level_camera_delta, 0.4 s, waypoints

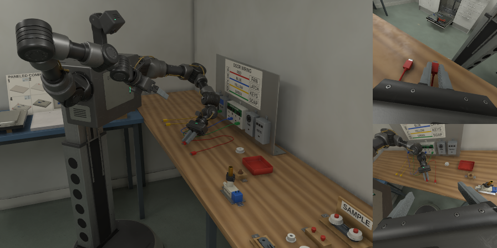R -132 359 1334, 53 61 59, 72 5 -69, 110. L -14 699 1628, -62 51 -60, -70 0 72, 17. Base. Camera 1568, -1 35 94, 100 2 0

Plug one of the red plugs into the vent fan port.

R500500501500500500500 L543461488500448501484 B500500500
